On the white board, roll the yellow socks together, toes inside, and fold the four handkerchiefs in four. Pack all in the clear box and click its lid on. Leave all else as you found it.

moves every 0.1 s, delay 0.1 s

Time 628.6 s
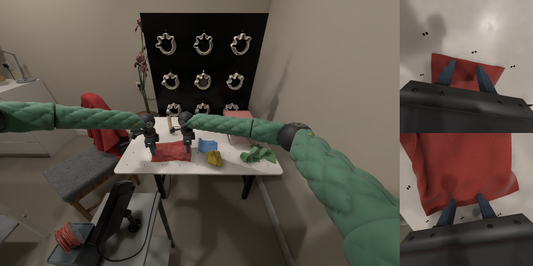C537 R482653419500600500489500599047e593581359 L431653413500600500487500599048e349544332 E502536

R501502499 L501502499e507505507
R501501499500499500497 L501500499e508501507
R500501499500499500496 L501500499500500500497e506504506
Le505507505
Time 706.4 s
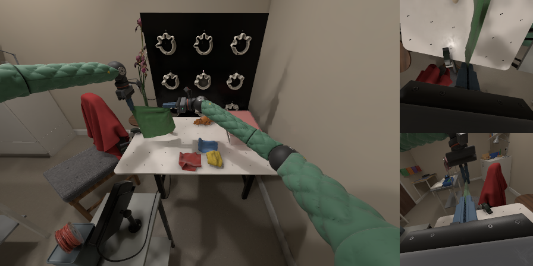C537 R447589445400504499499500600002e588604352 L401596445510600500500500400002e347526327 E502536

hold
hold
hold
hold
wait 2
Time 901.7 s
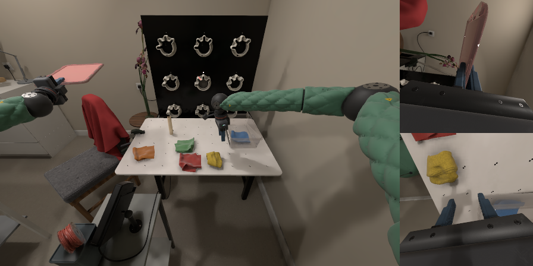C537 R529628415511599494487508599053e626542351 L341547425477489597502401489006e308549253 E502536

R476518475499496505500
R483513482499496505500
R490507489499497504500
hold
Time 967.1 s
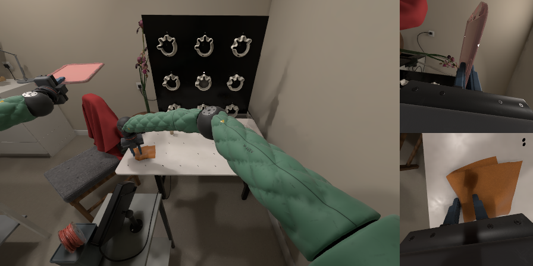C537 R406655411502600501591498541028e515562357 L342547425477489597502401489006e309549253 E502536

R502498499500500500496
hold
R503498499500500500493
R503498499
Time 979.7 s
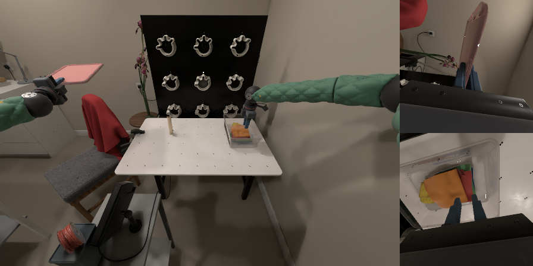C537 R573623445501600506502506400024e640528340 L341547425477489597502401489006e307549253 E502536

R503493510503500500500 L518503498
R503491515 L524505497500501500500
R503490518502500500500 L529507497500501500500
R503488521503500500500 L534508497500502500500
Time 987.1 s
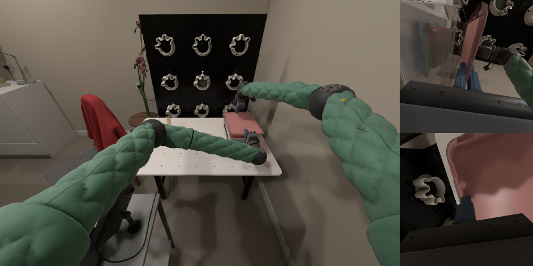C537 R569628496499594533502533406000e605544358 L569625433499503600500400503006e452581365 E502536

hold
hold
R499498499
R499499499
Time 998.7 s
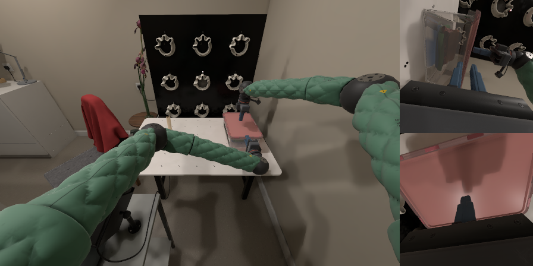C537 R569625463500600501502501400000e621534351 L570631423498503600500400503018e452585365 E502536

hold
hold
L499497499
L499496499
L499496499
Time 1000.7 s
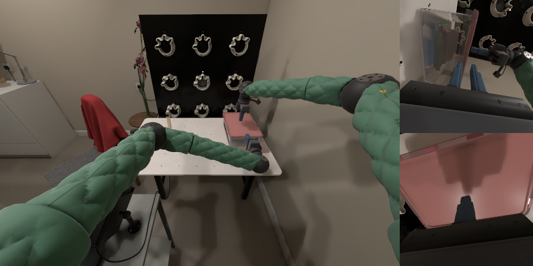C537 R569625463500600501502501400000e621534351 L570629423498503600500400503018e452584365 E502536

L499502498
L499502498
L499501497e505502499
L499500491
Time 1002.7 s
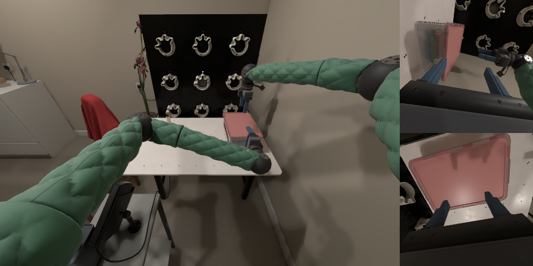C537 R568597459500600500502500400079e624520346 L561610405504511599501401511084e438573368 E502536

R497463494 L487471485498501500500e484486502
R498468494500500500515 L489475487497501500513e488489501
R499477496 L493481491497501500500e489492501
R499484497 L494488494498501500500
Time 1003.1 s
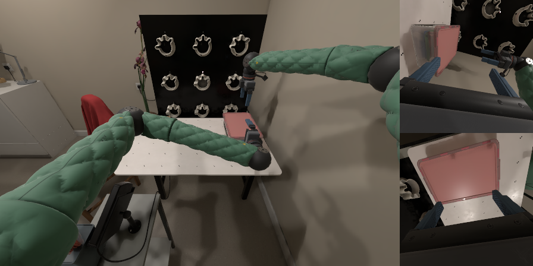C537 R567585458500600501502501400110e625514344 L557600400506515599501401515110e432567369 E502536

R498492498 L497494497499501500500
L498496498
hold
hold
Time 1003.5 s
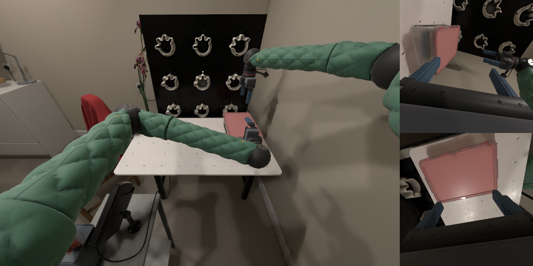C537 R567583457500600500502500400110e625513344 L556599399507517598501401516110e431566368 E502536

hold
hold
hold
hold
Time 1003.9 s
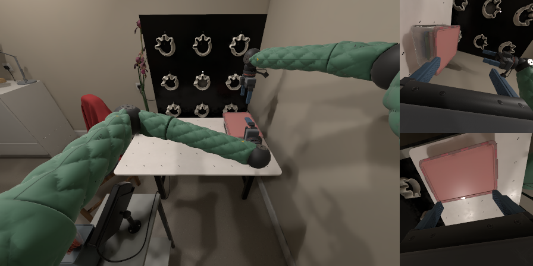C537 R567583457500600500502500400110e625513344 L556599399507516598501401516110e431566368 E502536

hold
hold
hold
hold
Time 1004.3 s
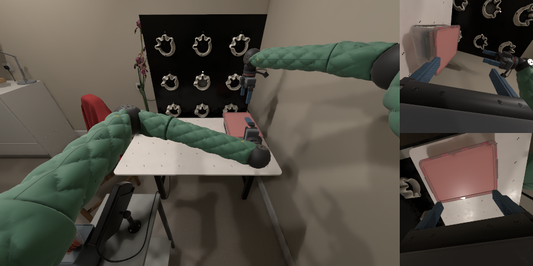C537 R567583457500600500502500400110e625513344 L556599399507516598501401516110e431566368 E502536

done
